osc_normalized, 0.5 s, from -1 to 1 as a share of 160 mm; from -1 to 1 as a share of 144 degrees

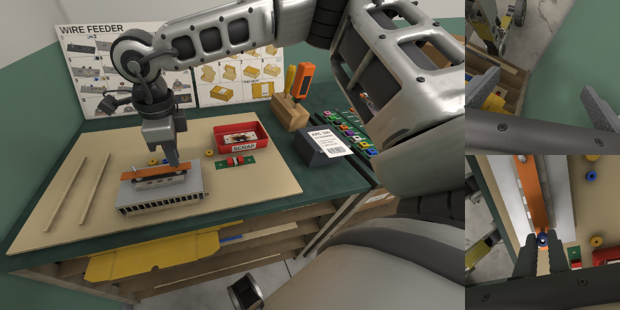R 419 -66 124, 0 0 -100, 95 -30 0, 15. L 20 375 246, 0 0 -100, 0 100 0, 110. Base. Head -30 45. Camera 110 -41 408, 61 -36 -70, -51 -86 0

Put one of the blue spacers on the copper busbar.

[0.000, -0.001, -0.073, 0.000, 0.000, 0.000, 1.00, 0.000, 0.000, 0.000, 0.000, 0.000, 0.000, -1.00, 0.000, 0.000, 0.000, 0.000, 0.000]
